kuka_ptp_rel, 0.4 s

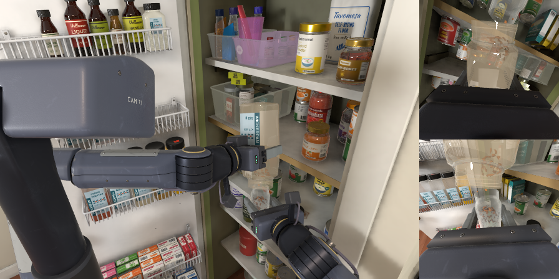R joints -64 -58 -35 143 -80 28 -143, 358 -204 1187, 89 43 -17, 44 -90 -1, 48. L joints -38 23 38 95 88 -43 -83, 383 -211 1329, 77 -60 -22, 54 79 -28, 69. Torso joints 522. Camera -168 -178 1648, 87 16 -47, 15 -99 -4

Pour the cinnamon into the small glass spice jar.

R: GRIP(43.5)
L: PTP_REL {A1 -0.71, A2 -0.28, A3 -0.48, A4 1.54, A5 -3.95, A6 0.02, A7 2.12}
L: GRIP(59.7)
